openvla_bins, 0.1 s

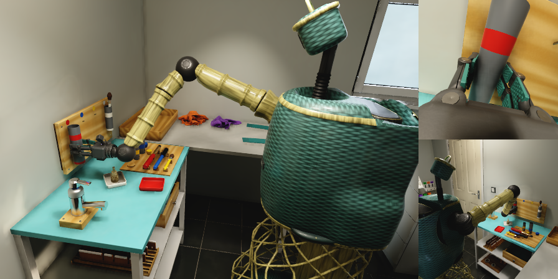R -605 34 1205, -99 -11 9, 12 -39 91, 47. Base. Camera 731, 7 -91 -40

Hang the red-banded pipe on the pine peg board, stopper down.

128 128 127 128 128 128 156 128 128 128
